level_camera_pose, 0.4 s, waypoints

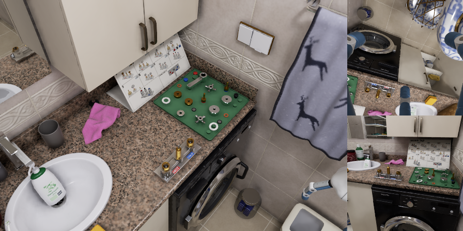R 417 732 314, 1 100 0, -75 0 -66, 119, tips 0 -68 147, 58 33 147, -58 33 147. Base. Camera 1071, 1 77 64, 100 -1 0
R604683329501600500425500434119t500500500i500500500m500500500 B500500500

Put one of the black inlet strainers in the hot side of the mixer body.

R579696326500600500418500443092t500510500i485492500m515492500
